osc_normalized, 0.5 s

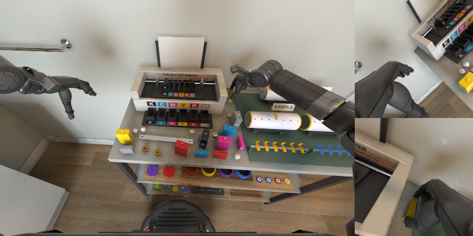R 616 -269 88, 4 20 -98, 98 -18 1, 28, tips 15 16 124, 15 75 125, 6 43 67, -9 40 59, -21 40 54. L 438 341 194, 0 0 -100, -97 25 0, 96, tips 15 12 123, 21 -106 124, 4 -106 125, -13 -107 122, -28 -104 102. Base. Head 0 50. Camera 81 1 561, 62 0 -78, 0 -100 0

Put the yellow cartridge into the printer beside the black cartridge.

[0.034, 0.258, 0.553, -0.001, 0.003, 0.048, 0.71, 0.000, 0.000, 0.000, 0.000, 0.000, 0.000, 0.000, 0.003, -0.019, -0.003, 0.008, -0.014, -0.002, 0.005, -0.008, -0.001, -0.002, 0.001, 0.000, 0.000, 0.000, -1.00, 0.000, 0.000, 0.000, 0.000, 0.000, 0.000, 0.000, 0.000, 0.000, 0.000, 0.000, 0.000, 0.000, 0.000, 0.000, 0.000, 0.000, 0.000, 0.000, 0.000]
